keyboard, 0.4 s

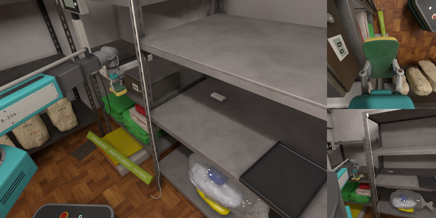R -299 553 959, -1 100 1, -75 0 -66, 40. Camera 665, -4 60 80, 100 7 0

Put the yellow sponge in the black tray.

> f38 x2
